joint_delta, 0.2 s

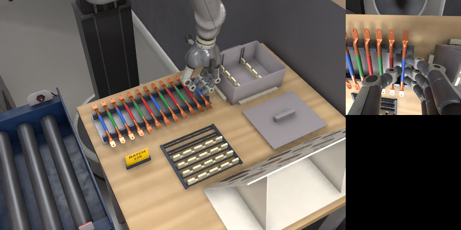R joints -1 45 21 118 -54 34 -39, 497 122 878, 0 -11 -99, 2 99 -11, 4, tips 0 -15 175, 30 13 178, 0 12 178, -30 12 178. Torso joints 863. Base. Camera 1222 -352 1714, -58 30 -75, 47 88 -1

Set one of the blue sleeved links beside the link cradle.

R500500500500500500500496t500515494i500493497m500492497r500491497 B500500500
